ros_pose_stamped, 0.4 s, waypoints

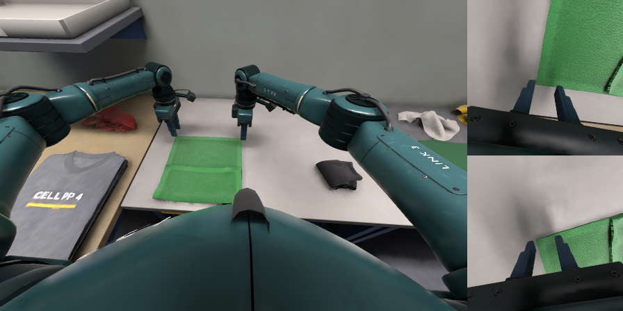R 568 -1 853, -8 1 -100, -100 1 8, 34. L 568 264 854, -7 1 -100, -100 0 7, 34. Base. Head 4 52. Camera 104 5 1305, 61 4 -79, 7 -100 0
right_pose: {position: {x: 0.5676, y: -0.0012, z: 0.8526}, orientation: {x: 0.704, y: -0.709, z: -0.031, w: 0.027}}
right_gripper: {position: 0.0342}
left_pose: {position: {x: 0.5677, y: 0.2641, z: 0.8537}, orientation: {x: 0.708, y: -0.706, z: -0.026, w: 0.023}}
left_gripper: {position: 0.0341}
base: {forward: 0.0000, left: 0.0000, turn_left: 0.000}
head: {pan: 0.069, tilt: 0.907}

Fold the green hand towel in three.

right_pose: {position: {x: 0.5692, y: 0.0086, z: 0.8166}, orientation: {x: 0.704, y: -0.709, z: -0.025, w: 0.027}}
left_pose: {position: {x: 0.5689, y: 0.2694, z: 0.8184}, orientation: {x: 0.708, y: -0.706, z: -0.023, w: 0.026}}
head: {pan: 0.067, tilt: 0.907}
